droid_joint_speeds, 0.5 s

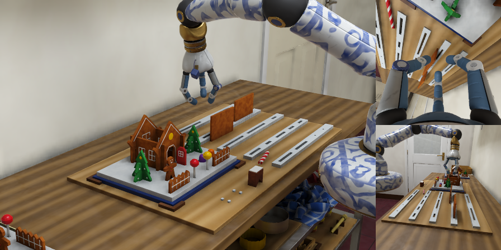R joints -22 57 -66 80 39 73 -18, 556 -176 947, -11 -19 -97, 91 -41 -3, 36, tips 0 -26 147, 23 13 146, -22 13 146. Torso joints 513. Camera 314 1274 1397, 18 -92 -34, -98 -20 1

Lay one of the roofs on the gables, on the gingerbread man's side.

[0.58, -0.02, 0.14, -0.02, 0.14, -0.10, -0.51, 0.75, 0.000, 0.000, 0.000, 0.000, 0.000, 0.000, 0.000, 0.000, 0.000, -0.003]
